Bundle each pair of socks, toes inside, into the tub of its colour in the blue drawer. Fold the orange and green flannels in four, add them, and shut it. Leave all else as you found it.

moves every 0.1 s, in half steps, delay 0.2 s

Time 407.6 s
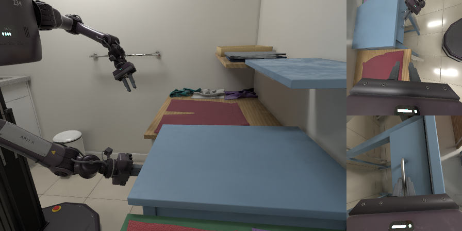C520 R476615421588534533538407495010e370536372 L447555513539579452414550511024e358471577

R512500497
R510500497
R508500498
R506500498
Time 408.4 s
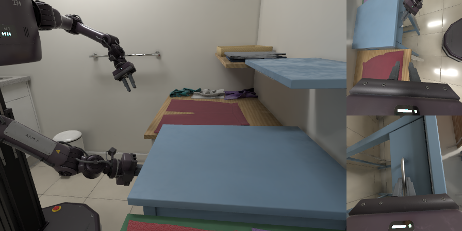C520 R479615421588534533538407495010e373535374 L447555513539579452414550511024e358471577

R500500498
hold
hold
hold
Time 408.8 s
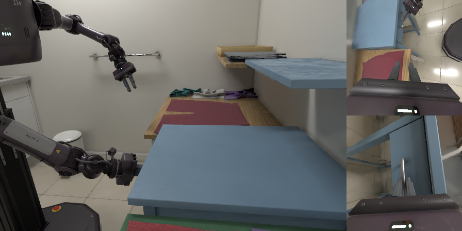C520 R479615421588534533538408495010e373535374 L448555513539579452414550511024e358471577

hold
R496496498
hold
hold
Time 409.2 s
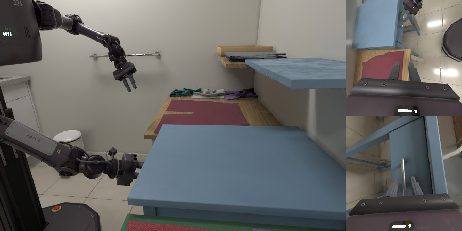C520 R480615421588534533538408495034e373535374 L448555513539579452414550511024e358471577

hold
R496498498
R490496497
R484494493
R477492491
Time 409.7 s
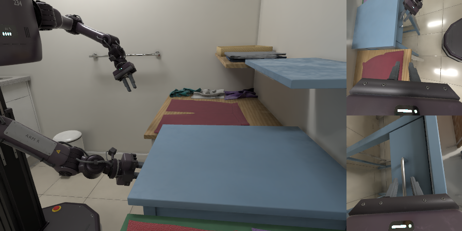C520 R479615421588534533538408495034e372535374 L448555513539579452414550511024e358471577

R471490492
R469488488
R469484486
R467484486e484492467
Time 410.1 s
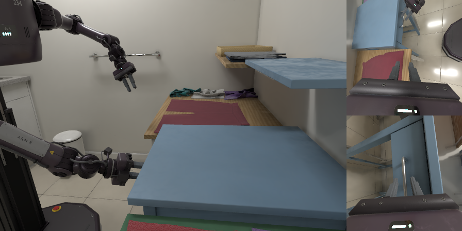C520 R475614419588534533538408495034e369535368 L448555513539579452414550511024e358471577

R465484488
R465484486
R461482484
R459478482
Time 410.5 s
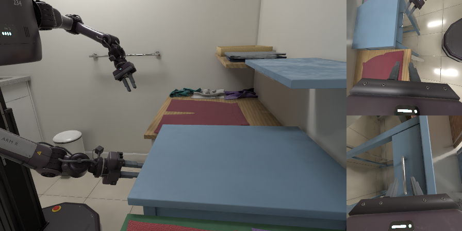C520 R468610416588534532538408495034e364534361 L448555513539579452414550511024e358471577

R459474482
R457474480
R455474478
R453472479
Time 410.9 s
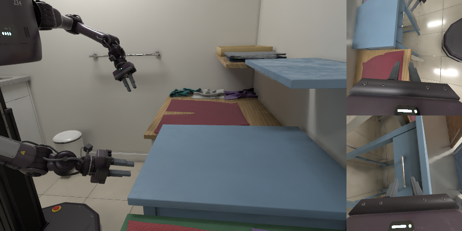C520 R459606413588535533538408495034e358531352 L447555513539579452414550511024e358471577

R451470479
R449470479
R449468477
R451468479
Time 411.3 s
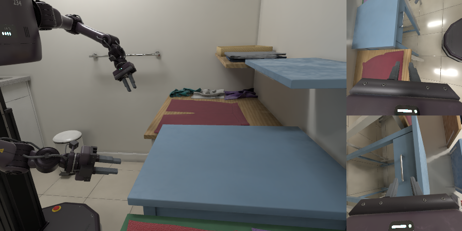C520 R449600408588535533538408495034e351526343 L448555513539579452414550511024e358471577

R463476482
R477484487
R490492495
hold
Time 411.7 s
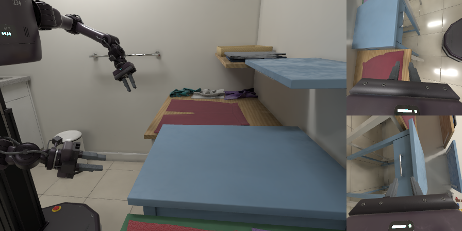C520 R439594404588535533538408495034e345520336 L447555513539579452414550511024e358471577

R498500500
hold
hold
hold
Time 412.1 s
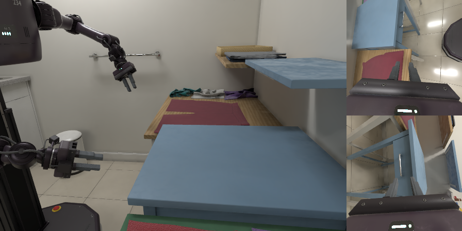C520 R438593403588534533538408495034e344519335 L448555513539579452414550511024e358471577

hold
hold
hold
hold
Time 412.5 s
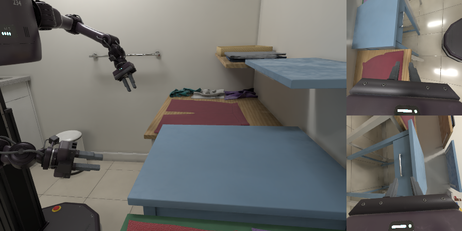C520 R438593403588534533538408495034e344519335 L448555513539579452414550511024e358471577

hold
hold
hold
hold
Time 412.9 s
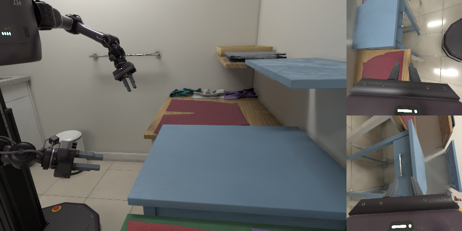C520 R438593403588534533538408495034e344519335 L448555513539579452414550511024e358471577

done
